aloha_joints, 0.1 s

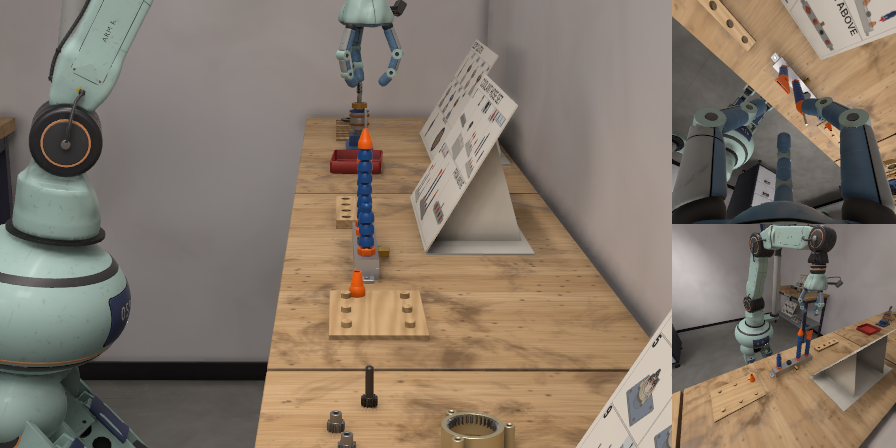R joints -12 11 76 -2 84 85, 468 95 1164, 0 0 -100, 29 -96 0, 47, tips 0 -32 146, 27 16 146, -28 16 146. Torso joints 234. Base. Camera 405 -1854 1410, 1 97 -25, 100 -1 0
[-0.210, 0.188, 1.331, -0.030, 1.463, 1.483, 0.33, 0.000, -0.032, 0.146, 0.027, 0.016, 0.146, -0.028, 0.016, 0.146, 0.234, 0.000, 0.000, 0.000]

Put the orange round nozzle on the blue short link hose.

[-0.124, 0.169, 1.327, -0.020, 1.492, 1.293, 0.34, 0.000, -0.032, 0.146, 0.027, 0.016, 0.146, -0.028, 0.016, 0.146, 0.234, 0.000, 0.000, 0.000]
